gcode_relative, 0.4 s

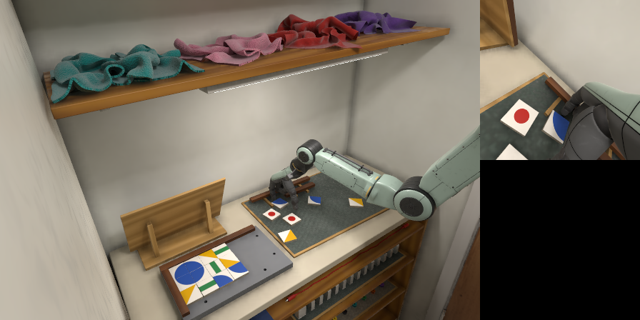R 663 218 40, -10 -2 -99, 97 22 -11, 65, tips 20 -1 149, 19 113 150, 8 52 89, -14 49 79. Camera -152 783 769, 79 -38 -48, -46 -89 -6

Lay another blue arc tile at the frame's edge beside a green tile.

G91 G1 X-12.2 Y-2.6 Z-3.1 A0.0 B0.0 C0.0 S64.5
